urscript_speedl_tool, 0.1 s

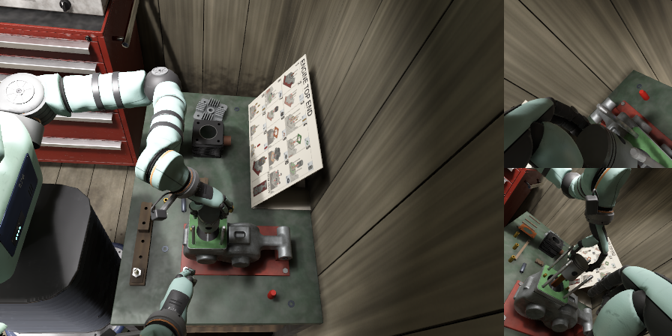R -39 716 146, 7 98 20, 35 -21 91, 49, tips 12 -3 105, 13 82 105, 6 37 62. L 1 763 334, 0 100 -2, -100 0 -3, 45, tips 13 -10 105, 18 -68 105, 4 -67 105. Base. Camera 1797, 11 85 52, 99 -13 0

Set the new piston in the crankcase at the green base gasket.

speedl(in_tool([0.000, 0.000, 0.000, 0.00, 0.00, 0.00]), a=5) # right
rq_move(99) # right
set_thumb([0.000, 0.000, 0.000]) # right
set_index([0.000, 0.000, 0.000]) # right
set_middle([0.000, 0.000, 0.000]) # right
speedl(in_tool([0.002, -0.001, 0.028, 0.00, 0.00, 0.00]), a=5) # left
rq_move(159) # left
set_thumb([0.000, 0.000, 0.000]) # left
set_index([0.000, 0.000, 0.000]) # left
set_middle([0.000, 0.000, 0.000]) # left
set_base([0.000, 0.000, 0.00])
